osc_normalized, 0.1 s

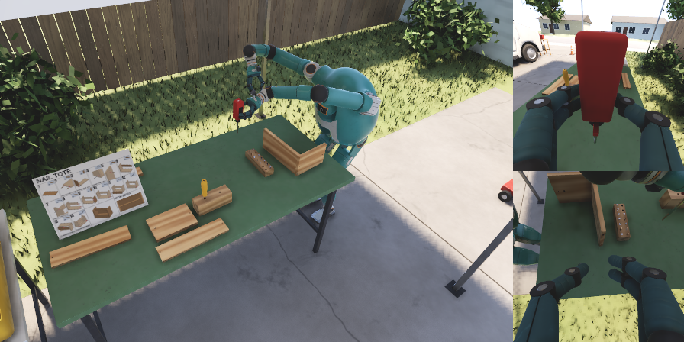R 466 -274 299, 10 59 -80, 100 -5 8, 28, tips 0 -23 146, 12 22 147, -12 22 147. L 706 -108 316, 97 14 -19, 14 -99 0, 35, tips 0 25 145, 12 -27 146, -12 -27 146. Base. Camera 1551 1210 1359, -44 -58 -68, -82 56 5

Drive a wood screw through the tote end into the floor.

[0.000, 0.000, 0.000, 0.000, 0.000, 0.000, 0.56, 0.000, 0.000, 0.000, 0.000, 0.000, 0.000, 0.000, 0.000, 0.000, 0.000, 0.000, 0.000, 0.000, 0.000, 0.000, 0.68, 0.000, 0.000, 0.000, 0.000, 0.000, 0.000, 0.000, 0.000, 0.000, 0.011, 0.025, 0.000]
